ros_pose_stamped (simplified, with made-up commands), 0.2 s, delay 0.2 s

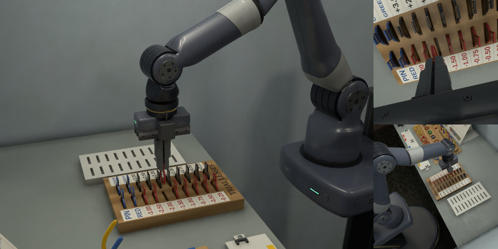R 556 24 113, 0 0 -100, -100 9 0, 2. Camera 872 857 609, -37 -83 -41, -91 41 0
pose: {position: {x: 0.5561, y: 0.0239, z: 0.1132}, orientation: {x: -0.673, y: 0.740, z: -0.003, w: 0.000}}
gripper: {position: 0.0019}

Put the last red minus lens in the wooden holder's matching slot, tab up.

pose: {position: {x: 0.5536, y: 0.0287, z: 0.0880}, orientation: {x: -0.673, y: 0.740, z: -0.001, w: 0.001}}
gripper: {position: 0.0000}
